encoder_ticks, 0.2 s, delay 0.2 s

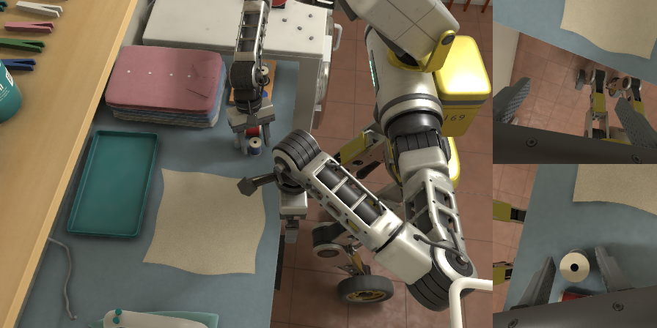R joints 95 21 -103 102 -76 61 -33, 375 33 31, -12 32 -94, 94 34 -1, 52. L joints -19 109 46 121 119 -101 45, 312 315 220, 0 0 -100, 0 -100 0, 110. Torso joints 362. Base. Camera 379 742 1089, 2 -52 -85, -100 0 -2
3129,2282,876,3207,1180,2743,1668,52,1828,3285,2566,3430,3398,900,2557,110,362,0,0,2048

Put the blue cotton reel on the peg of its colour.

3134,2283,881,3209,1185,2748,1669,24,1829,3285,2567,3430,3398,900,2557,110,362,0,0,2048
